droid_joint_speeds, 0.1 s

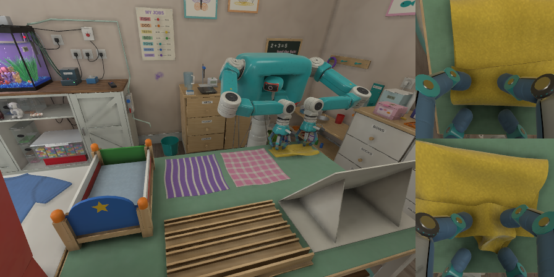R joints 65 35 -76 115 -118 88 47, 366 -96 17, 10 0 -100, -71 -70 -7, 38, tips 0 -24 123, 28 0 123, 0 27 123, -28 0 123. L joints 67 31 -75 112 -118 89 47, 369 69 19, 11 1 -99, 70 -71 7, 38, tips 0 25 123, 26 0 123, 0 -26 123, -28 0 123. Torso joints 393. Base. Camera 1100 -691 546, -84 23 -50, 25 97 3

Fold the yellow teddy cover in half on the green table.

[0.00, -0.01, 0.00, 0.00, 0.00, 0.00, 0.00, 0.76, 0.000, 0.015, 0.000, -0.011, 0.000, 0.000, 0.000, -0.010, 0.000, 0.011, 0.000, 0.000, 0.00, -0.01, 0.00, -0.01, 0.00, 0.00, 0.00, 0.77, 0.000, -0.015, 0.000, -0.013, 0.000, 0.000, 0.000, 0.019, 0.000, 0.011, 0.000, 0.000, 0.000, 0.000, 0.000, 0.00]
